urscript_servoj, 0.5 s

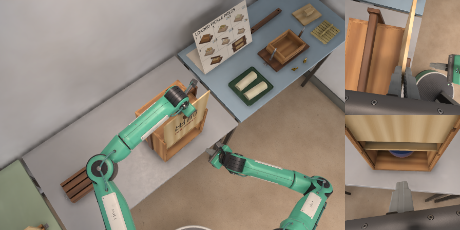R joints 41 50 -61 123 -145 59 28, 562 -143 249, 58 38 -72, 63 -77 10, 0. L joints 102 13 -88 72 -81 78 0, 694 -52 513, 17 -29 -94, -87 -49 0, 5. Torso joints 811. Base. Camera 146 138 1765, 39 -9 -92, -20 -98 1
servoj([0.7193, 0.8657, -1.0703, 2.1430, -2.5381, 1.0287, 0.4800]) # right
rq_move(255) # right
servoj([1.7826, 0.2237, -1.5284, 1.2643, -1.4074, 1.3684, 0.0009]) # left
rq_move(242) # left
set_torso([0.811])
set_base([0.000, 0.000, 0.0000])

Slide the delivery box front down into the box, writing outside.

servoj([0.7186, 0.8660, -1.0705, 2.1418, -2.5383, 1.0272, 0.4795]) # right
servoj([1.6760, 0.2431, -1.6050, 1.3217, -1.4829, 1.2408, 0.0226]) # left
rq_move(255) # left
set_base([0.000, 0.000, -0.0003])
